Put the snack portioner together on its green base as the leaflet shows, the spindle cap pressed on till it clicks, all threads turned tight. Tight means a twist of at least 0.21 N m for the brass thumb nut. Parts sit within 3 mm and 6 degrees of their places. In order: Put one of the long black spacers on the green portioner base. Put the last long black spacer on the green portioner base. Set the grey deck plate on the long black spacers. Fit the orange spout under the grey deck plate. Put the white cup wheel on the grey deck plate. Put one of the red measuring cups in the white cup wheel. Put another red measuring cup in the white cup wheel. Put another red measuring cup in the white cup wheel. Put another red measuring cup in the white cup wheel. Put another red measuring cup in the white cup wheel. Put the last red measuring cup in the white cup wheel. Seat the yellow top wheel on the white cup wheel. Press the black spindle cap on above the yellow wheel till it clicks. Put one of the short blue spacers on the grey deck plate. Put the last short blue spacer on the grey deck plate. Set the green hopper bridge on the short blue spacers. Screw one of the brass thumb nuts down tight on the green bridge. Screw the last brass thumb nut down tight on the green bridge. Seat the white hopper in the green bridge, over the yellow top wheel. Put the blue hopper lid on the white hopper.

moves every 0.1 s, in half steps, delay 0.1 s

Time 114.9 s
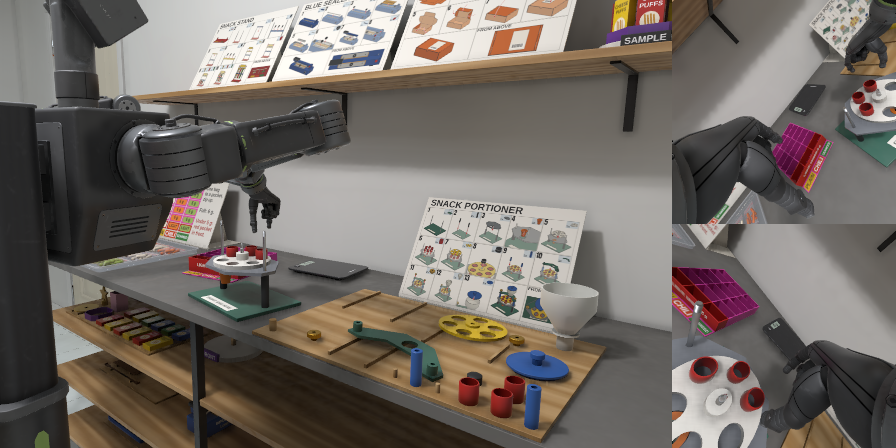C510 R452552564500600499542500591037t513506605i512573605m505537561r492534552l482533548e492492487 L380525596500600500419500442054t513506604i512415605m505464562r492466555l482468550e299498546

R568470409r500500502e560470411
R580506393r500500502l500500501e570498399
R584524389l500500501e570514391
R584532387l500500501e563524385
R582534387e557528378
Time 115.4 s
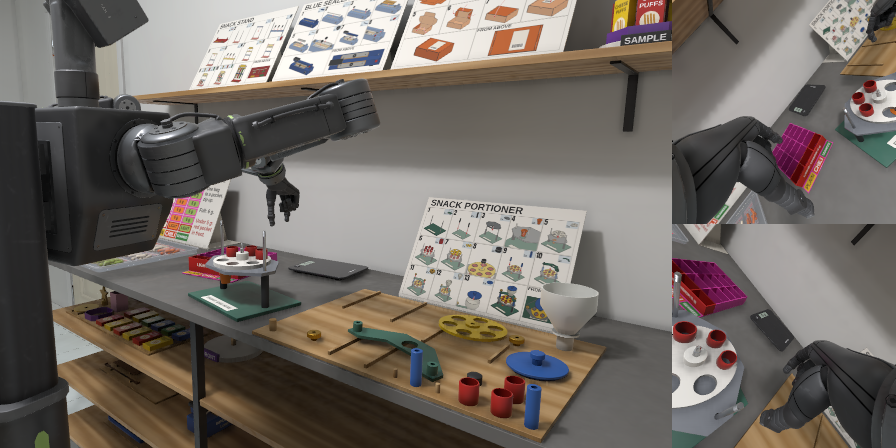C510 R468551544500600500542500591037t513506605i512573605m505537562r492534555l482533550e506490466 L381525596500600500419500442054t513506604i512415605m505464562r492466555l482468550e299498546

R582534387
R582534387
R582534387
R582534387
R582536387
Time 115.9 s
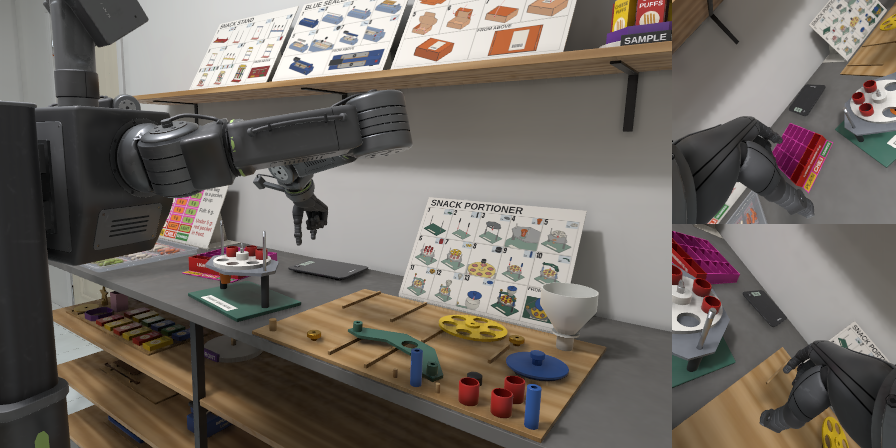C510 R485558521500600500542500591037t513506605i512573605m505537562r492534555l482532550e515498436 L381525596500600500419500442054t513506604i512415605m505464562r492466555l482468550e299498546

R582534389
R582534389
R582532389
R582532389
R580532389
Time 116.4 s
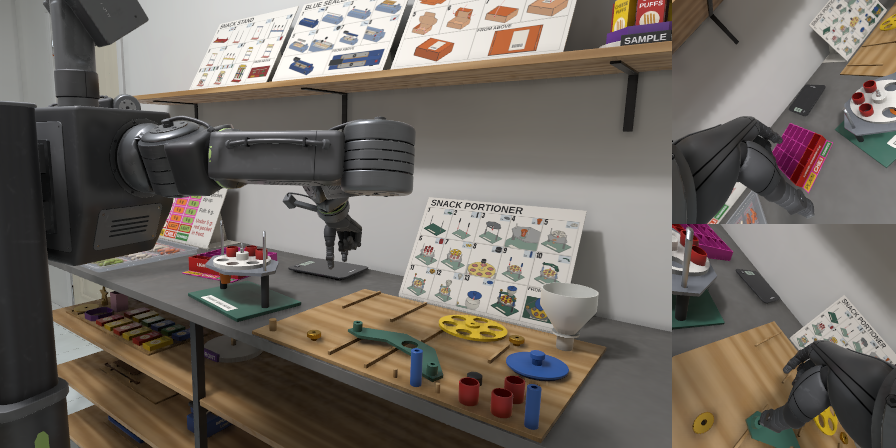C510 R504565497500600500542500591037t513506605i512573605m505537562r492534555l482532550e509510402 L381525596500600500419500442054t513506604i512415605m505464562r492466555l482468550e299498546

R580532389e427548389
R580532391500500500500e424546399
R582532391
R582532391
R582532391
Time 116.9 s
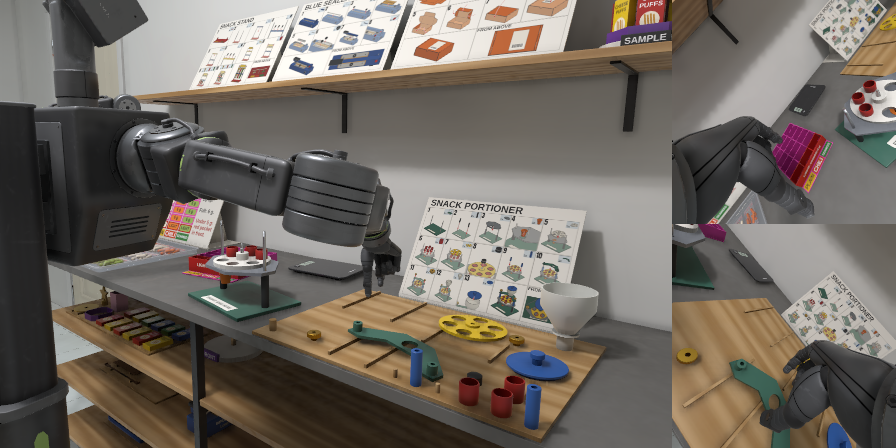C510 R521572474500600500542500591037t513506605i512573605m505537562r492534555l482532550e493519381 L381525596500600500419500442054t513506604i512415605m505464562r492466555l482468550e299498547

R580532389e448512456
R580532391e457512466
R580532391e465516475
R580534393e475516485
R578536395
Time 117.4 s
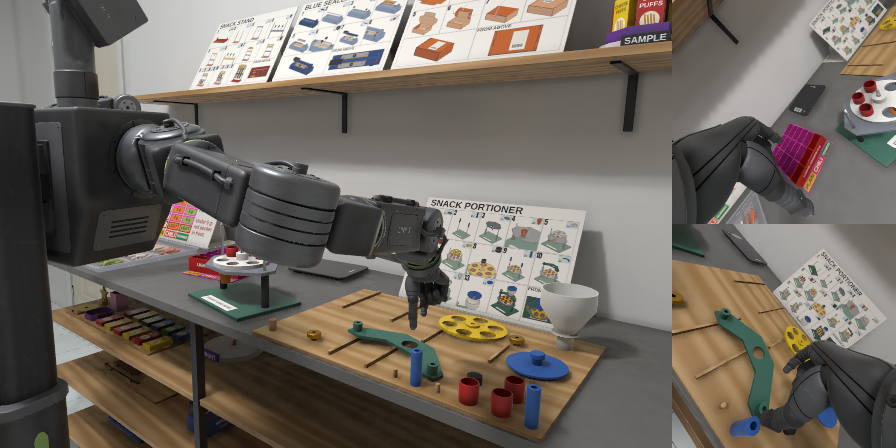C510 R539579451500600500542500591037t513506605i512573605m505537562r492534555l482532550e484522374 L381525596500600500419500442054t513506604i512415605m505464562r492466555l482468550e299498547

R572544401
R564550409
R547552432
R530550455
R513534477
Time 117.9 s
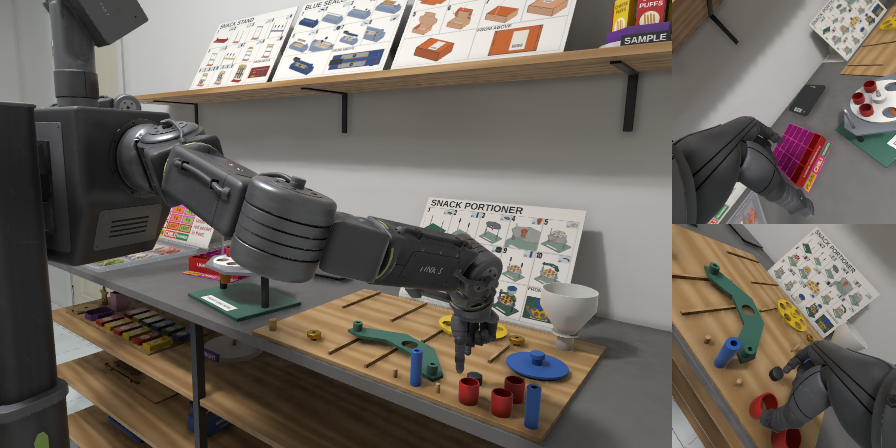C510 R552590434499600500542500591037t513506605i512573605m505537562r492534555l482532550e484525375 L381525596500600500419500442054t513506604i512415605m505464562r492466555l482468550e299498547

R506516490
hold
hold
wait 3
R496498500
R494498502
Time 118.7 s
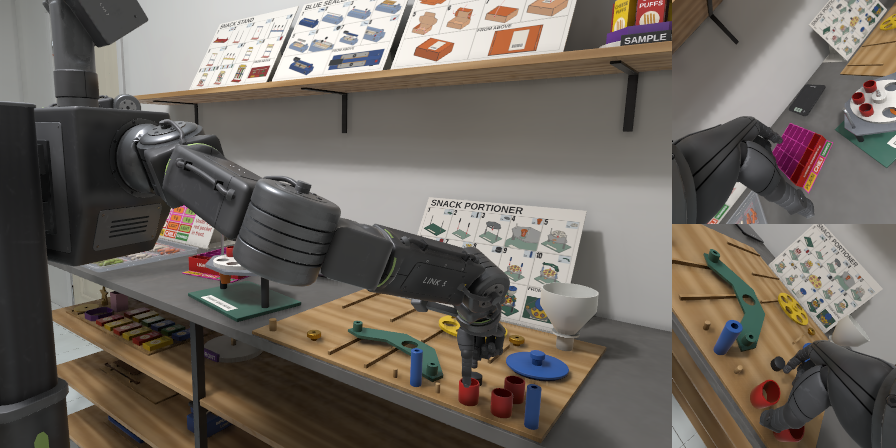C510 R553592433500600499542500591037t513506605i512573605m505537562r492534555l482532550e485526375 L381525596500600500419500442054t513506604i512415605m505464562r492466555l482468550e299498547

hold
hold
R498500498
hold
hold
R500512498t500502500i501496501
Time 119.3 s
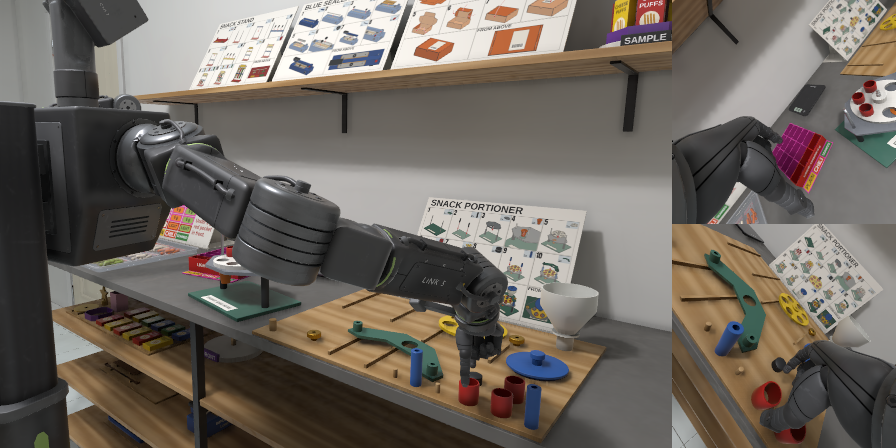C510 R552592434500600499542500591037t513506605i512573605m505537562r492534555l482532550e485525375 L381525596500600500419500442054t513506604i512415605m505464562r492466555l482468550e299498547

R500524496502502500500t500504500i501494501e500516504
R500532498t500504500
R498530498t500504500i500496500
R498518498t500504500i500496500
Rt500504500i500495500
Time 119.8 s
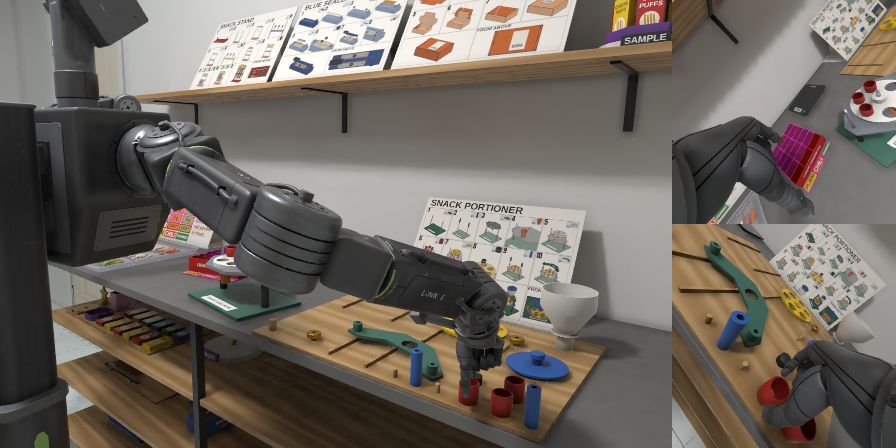C510 R552598433500600500543500590028t513511605i513566606m505537562r492534555l482532550e485528376 L381525596500600500419500442054t513506604i512415605m505464562r492466555l482468550e299498547

Rt500504500i500494500
Rt500504500i500494500
Rt500504500i500493500
Rt500504500i500493500
Rt500505500i500493500
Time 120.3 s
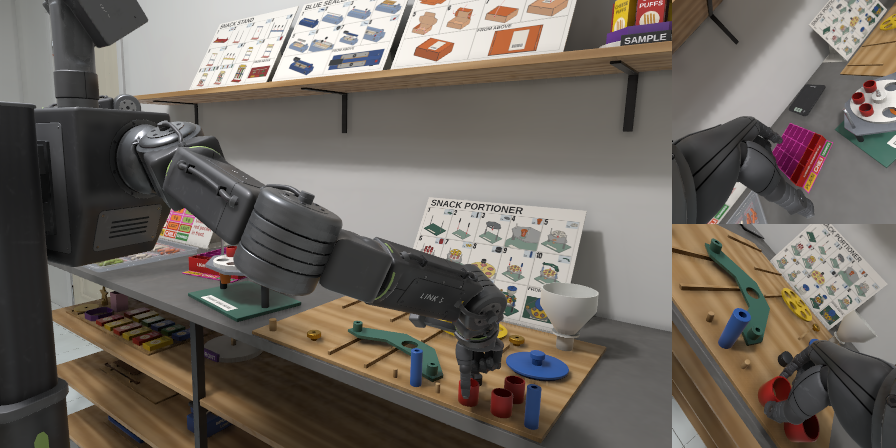C510 R552598433500600500543500590019t513516605i513557606m505537562r492534555l482532550e485528376 L381525596500600500419500442054t513506604i512415605m505464562r492466555l482468550e299498547

Rt500504499i500495498
Rt500508498i501491497m500500498r500500499l500501499
R498500498t500512497i501489496m500500497r500500497l500500498
Rl501500498
Ri502489497m500500497r500500498l501500498
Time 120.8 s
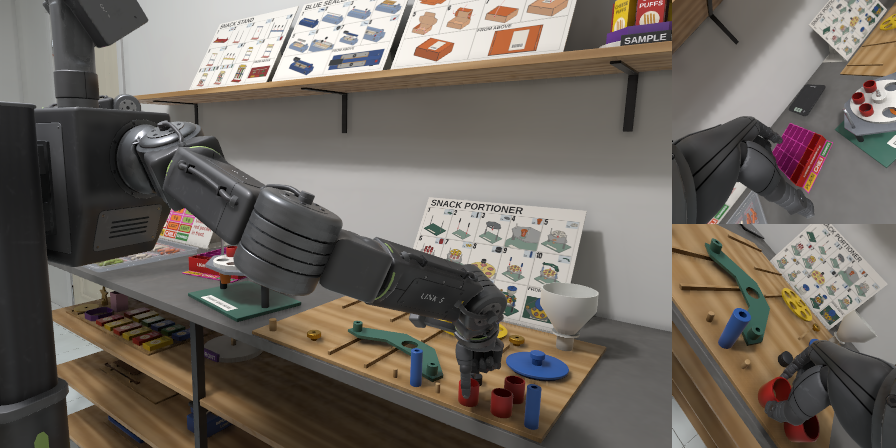C510 R552598433500600500543500590017t513517604i512556605m506537560r492534553l482533548e485528376 L381525596500600500419500442054t513506604i512415605m505464562r492466555l482468550e299498547

Rt501511498r500500498l501500498
Rm500500497r500500498l500500498
R498488500500498500500
R498466500m500500497r500500498l500500498
R492438506500494500500
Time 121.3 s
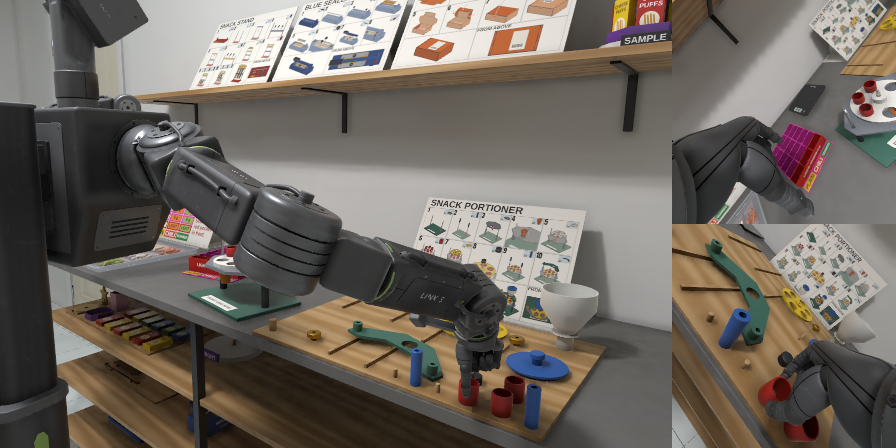C510 R552596433500600500542500591017t513517604i513556605m506537556r492534550l483533545e485528376 L381525596500600500419500442054t513506604i512415605m505464562r492466555l482468550e299498547

R483412515500490500500m500500498r500500498l500501498
R467396529500484500500
R452394546500482500500m500501498r499501499e487480486
R436402563500480500500e492482490
R425414575500480500500e498486496
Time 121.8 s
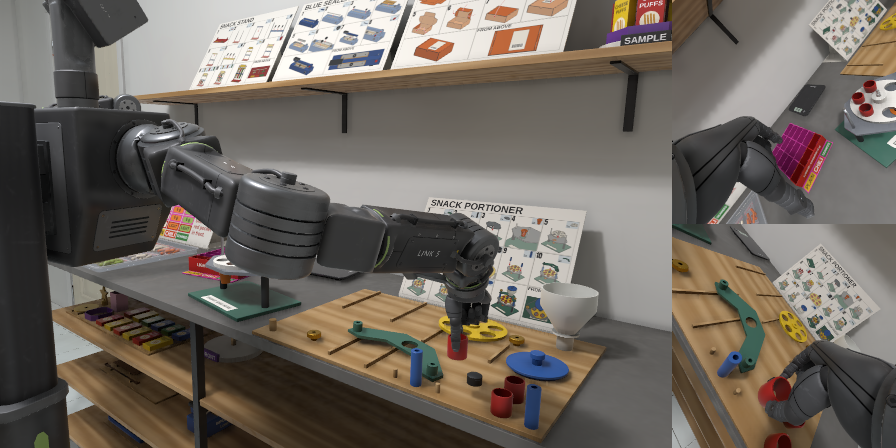C510 R545576440501600500533500595017t513517604i513556605m506538553r491535548l482534543e482523372 L381525596500600500419500442054t513506604i512415605m505464562r492466555l482468550e299498547

R415428583500480502500e504486500
R411440588500480502500r500501499l500501499e512490508
R408450592500480502500
R406458594502480502500
R404464594502480502500
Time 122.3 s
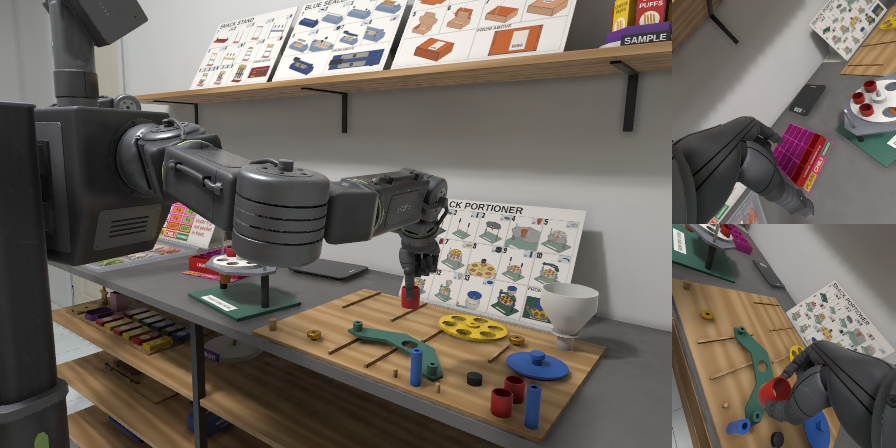C510 R527564459501600499519501598018t513517604i513556605m506538553r491536547l482535543e485520374 L381525596500600500419500442054t513506604i512415605m505464562r492466555l482468550e299498547

R404468596502478502500e543488532
R402472596502478502500e552486544
R402476598502480502500e560482556
R402480598502480500500e565476563
R402482598500480500500e571472577
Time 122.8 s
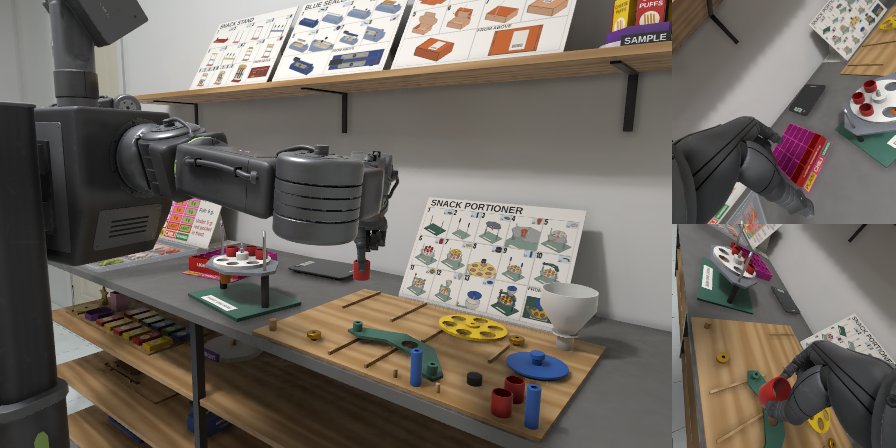C510 R505558482501600500503500600018t513517604i513556605m506538553r491536547l482535543e496516383 L381525596500600500419500442054t513506604i512415605m505464562r492466555l482468550e299498547

R402484598500480500500
R400488598502480502500
R400490598502480502500
R400490596502480502500
R402490596502480502500
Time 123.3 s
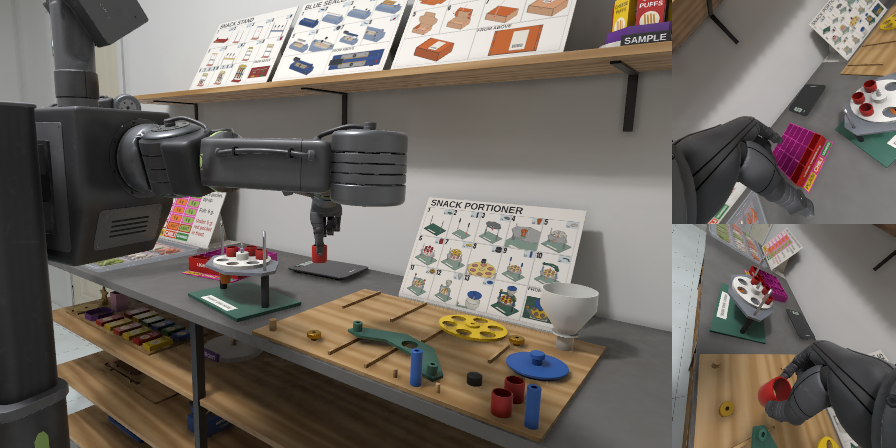C510 R486555500500600499489501599018t513517604i513556605m506538553r491536547l482535543e510509406 L381525596500600500419500442054t513506604i512415605m505464562r492466555l482468550e299498547

R402490598502480500500e540458649
R402490598502480500500
R402490598502480500500
R402492596502480502500
R402494596502480502500
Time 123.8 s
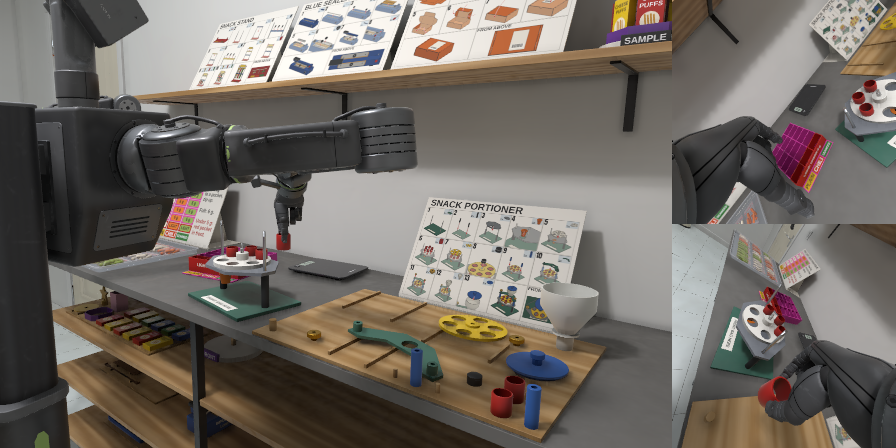C510 R465554521500600499475501597018t513517604i513556605m506538553r491536547l482535543e515501438 L381525596500600500419500442054t513506604i512415605m505464562r492466555l482468550e299498546

R404498594502482502500e472480649
R406500594502486500500
R408504592502490500500
R410510592
R410516590
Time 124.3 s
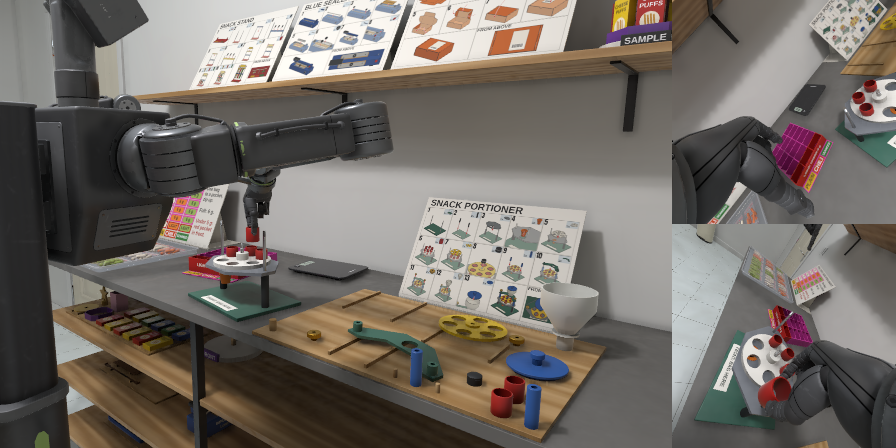C510 R445554541500600499465501594018t513517604i513556605m506538553r491536547l482535543e507498468 L381525596500600500419500441054t513506604i512415605m505464562r492466555l482468550e299498546

R413522588e432512613
R417534581e432520601
R425548575e432526589
R442558558
R463562537
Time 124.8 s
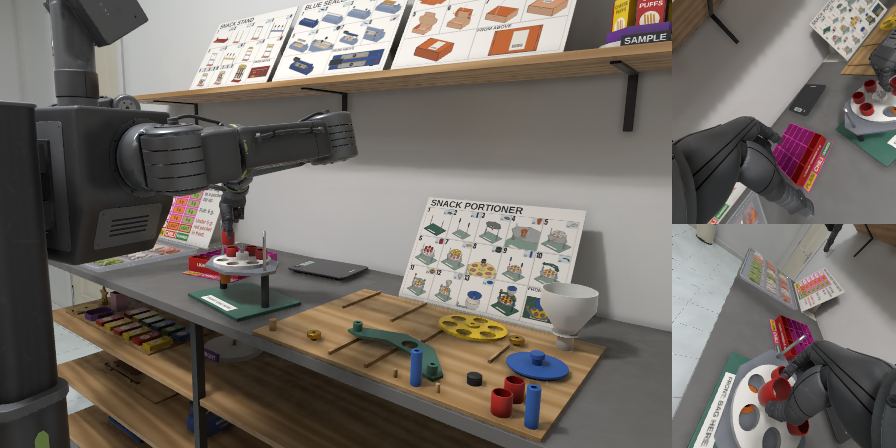C510 R427563559500600499465501594018t513517604i513556605m506538553r491536547l482535543e493502489 L380525596500600500419500442054t513506604i512415605m505464562r492466555l482468550e299498546

R481550517
R494530504t502512498r500501500
hold
hold
R500500498
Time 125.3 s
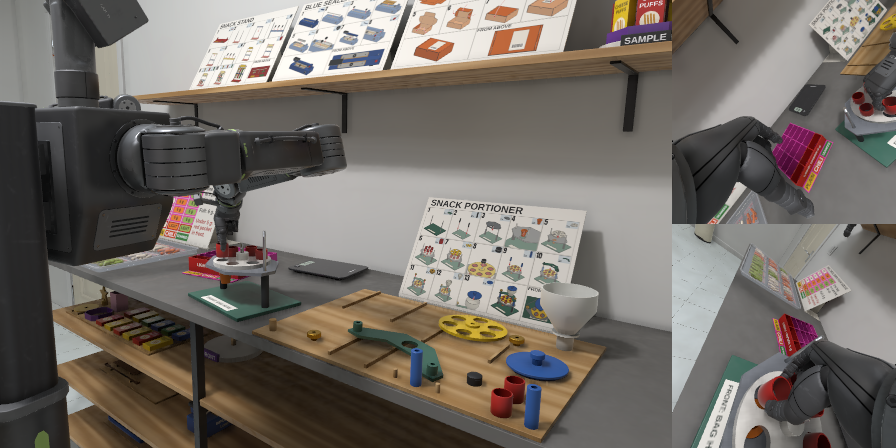C510 R426569561500600500465500594017t514517604i513556605m506538553r492536547l482535543e490507492 L381525596500600500419500442054t513506604i512415605m505464562r492466555l482468550e299498546

hold
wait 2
R502498496
R504498496
hold
R502498496
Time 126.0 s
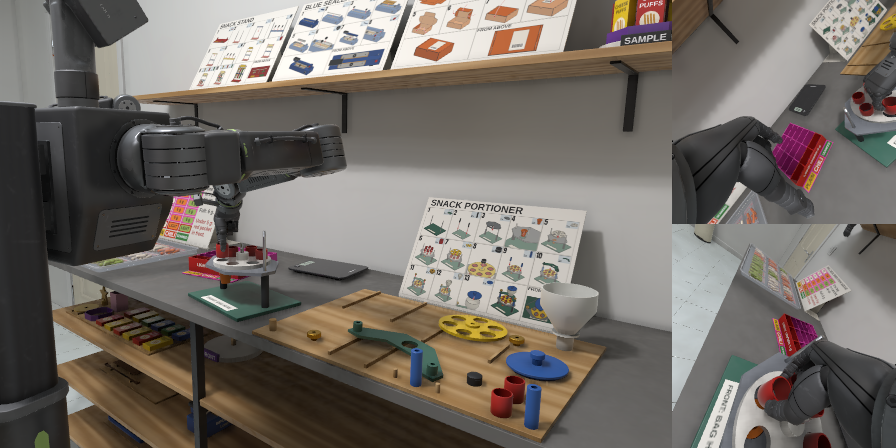C510 R426569561500600500465500594017t514517604i513556605m506538553r492536547l482535543e491507492 L380525596500600500419500442054t513506604i512415605m505464562r492466555l482468550e299498546

hold
hold
R500508498498500500500
R498518500496500498500
R498526500t500511498
R498526500
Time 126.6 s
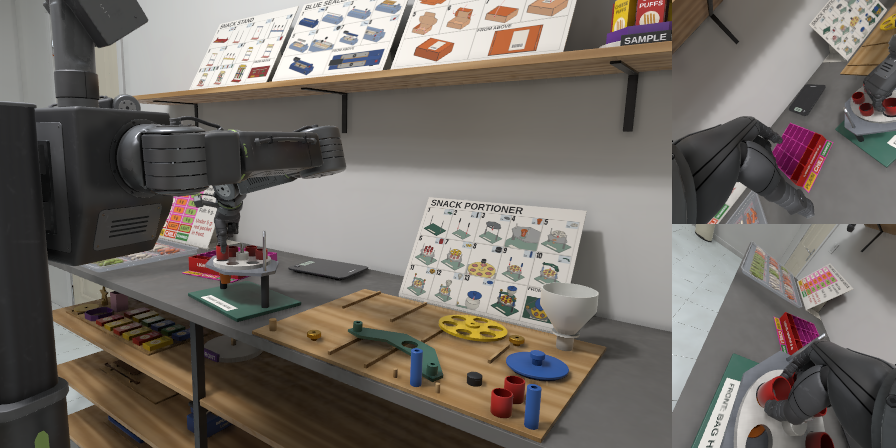C510 R425571561501600498465502594017t514517604i513556605m506538553r492536547l482535542e490508493 L381525596500600500419500442054t513506604i512415605m505464562r492466555l482468550e299498546

R500518498
hold
hold
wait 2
R502498498t500506499i500494499
R502496498t501500500i500500501
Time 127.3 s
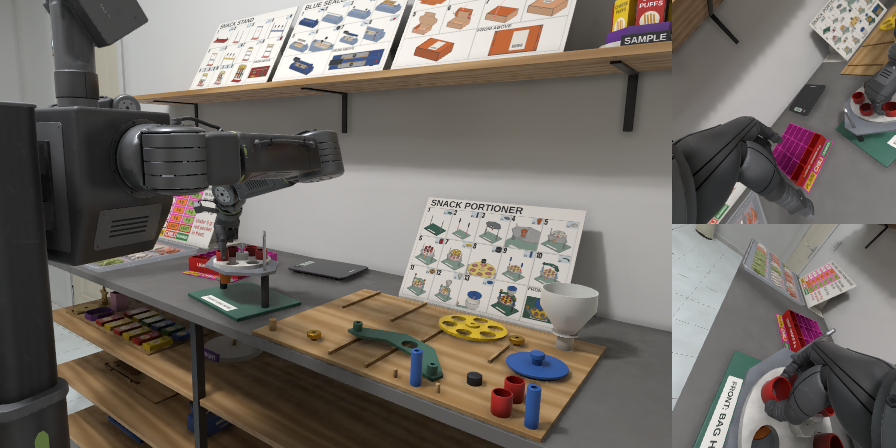C510 R425574561501600498465502594018t513517604i513556605m506538553r492536547l482535542e489510493 L380525596500600500419500442054t513506604i512415605m505464562r492466555l482468550e299498546

Rt500499500i500501500
Rt500498500i501501499
Rt500498500i501502499
R500494496t500497500i500503500
R500478496t500492500i500510500m500499504r500498502l500500502
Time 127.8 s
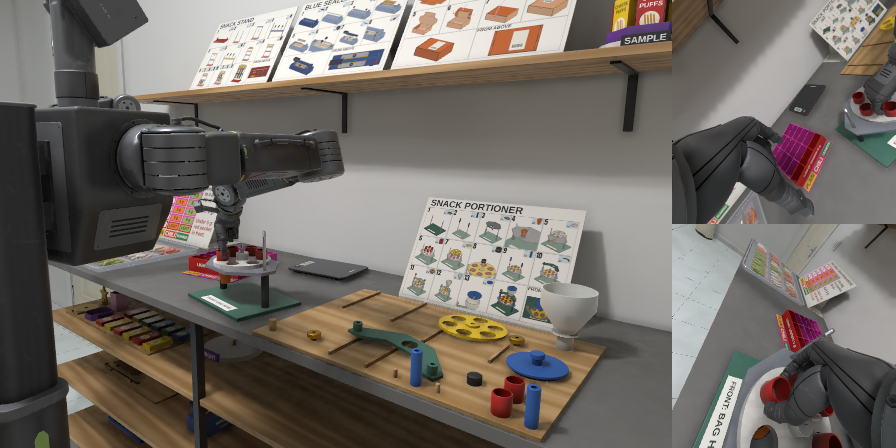C510 R426573561501600498465502594022t514514604i513559605m506538553r492536547l482535542e489509493 L381525596500600500419500442054t513506604i512415605m505464562r492466555l482468550e299498546

R504454494500502500500t499489500i499514500m500498506r500499502l500499503
R515426483500506500500t499493500m500498506r500498505l501498505e517454481
R531406471500508500500m500500505r500500504l500499503e531440465
R552404450500510500500m500500504r500500503l500500503e546440444
R573416433500512500500t500501500r500500502l500500502e557448424
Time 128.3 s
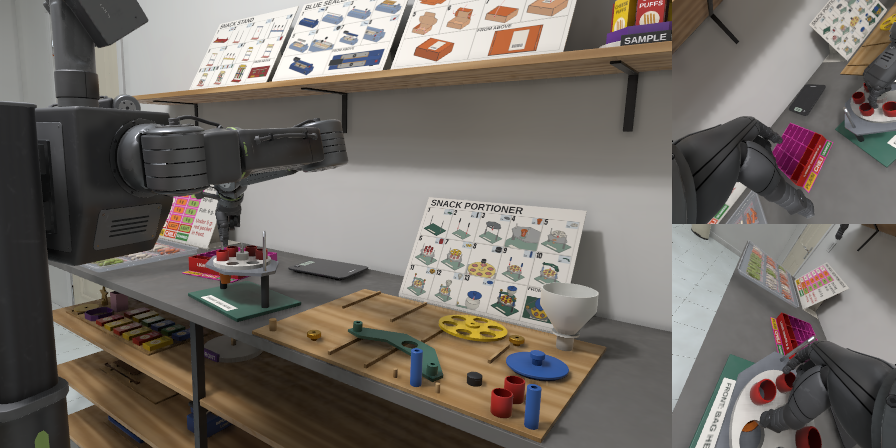C510 R429561559501600499469502595037t513505604i512573605m506536560r492534552l482533547e494500488 L380525596500600500419500442054t513506604i512415605m505464562r492466555l482468550e299498546

R589438418500512500500
R597454412500512500500r500500502l500500501
R602472408500512500500l500500501
R604482406498512500500r500500501e559500374
R604494404498512500500r500499501e551504366
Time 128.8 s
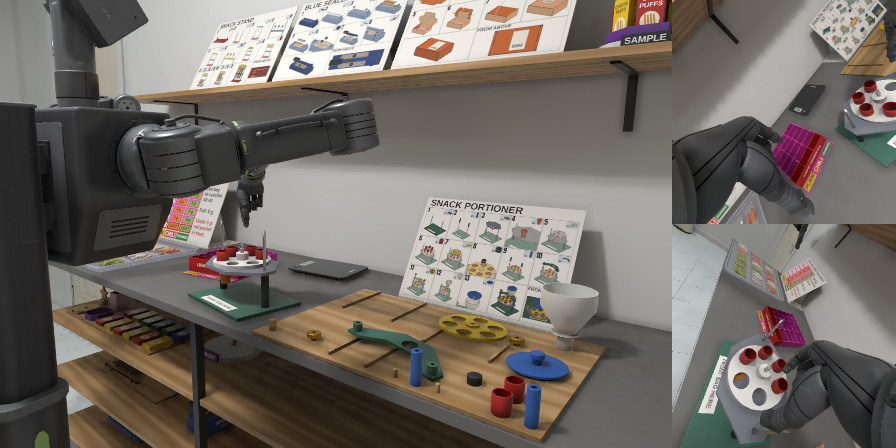C510 R450549540500600500478500598036t513506604i512573605m506536562r492534555l482533550e509496464 L381525596500600500419500442054t513506604i512415605m505464562r492466555l482468550e299498546

R604498404498512500500
R604506404498512500500
R604508404498514500500
R604514404498514500500
R604516406498512500500
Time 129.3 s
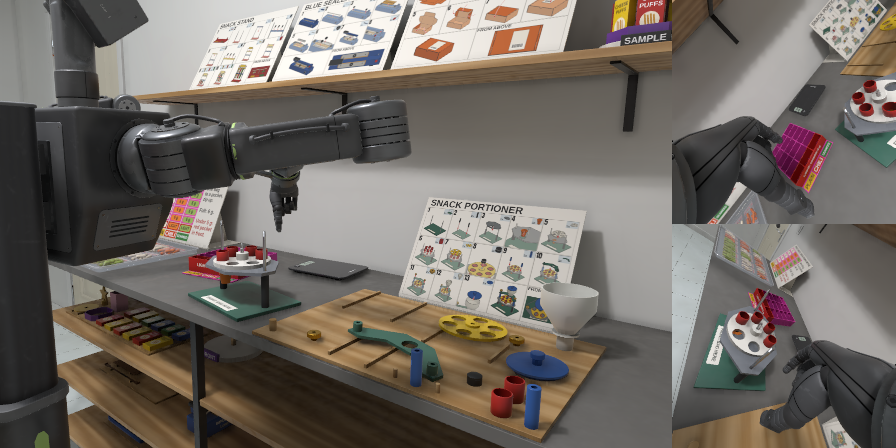C510 R470549523500600500486500599036t513506604i512573605m506536562r492533556l482533550e515501433 L381525596500600500419500442054t513506604i512415605m505464562r492466555l482468550e299498546

R604518406500512498500
R604520406500512498500
R602522406500512498500
R602526406498512500500
R602526406498514500500
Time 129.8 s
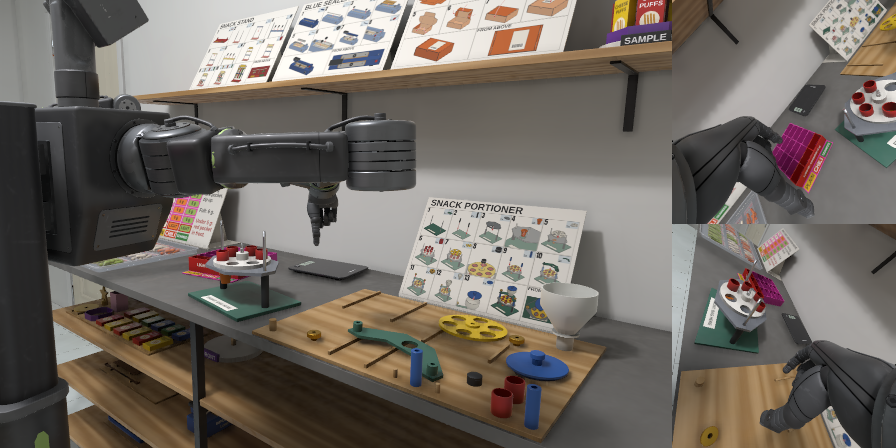C510 R492553503500600500495500600036t513506604i512573605m506536562r492533556l482533550e510509405 L381525596500600500419500442054t513506604i512415605m505464562r492466555l482468550e299498546

R602526406498514500500
R602524406500514498500e449528420 Le502498502
R602524408500512498500e451528432
R602526408500512500500e456528446
R602526408498512500500
